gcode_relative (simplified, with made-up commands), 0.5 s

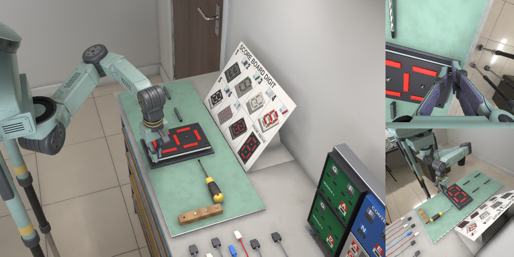R 570 -77 66, 0 0 -100, -97 -24 0, 8. Base. Camera 333 -1082 1115, 26 69 -67, 94 -34 0

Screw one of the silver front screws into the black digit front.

G91 G1 X-6.0 Y2.5 Z0.9 A0.1 B0.4 C-64.2 S0.0
